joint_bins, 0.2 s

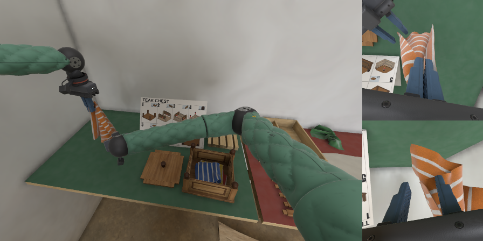R joints 76 13 -98 106 15 -70 85, 752 247 181, 77 35 -54, -42 91 0, 37. L joints 121 51 -123 105 106 -78 22, 769 318 362, 0 0 -100, 41 91 0, 2. Torso joints 754. Camera 152 -6 728, 79 -10 -60, -13 -99 0

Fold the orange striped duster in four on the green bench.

127 127 128 124 128 131 127 85 128 128 128 128 128 128 128 5 128
